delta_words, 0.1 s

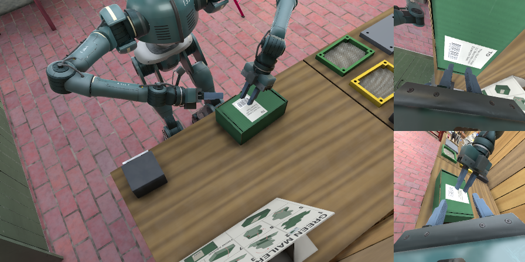R -9 784 642, 91 36 21, 41 -72 -56, 60. L 104 825 656, -38 88 -28, 60 1 -80, 28. Base. Camera 957, -8 84 54, 100 9 0

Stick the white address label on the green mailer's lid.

R right 1 down 1 L left 6 down 22 away 9 tipaway 0 B500500500
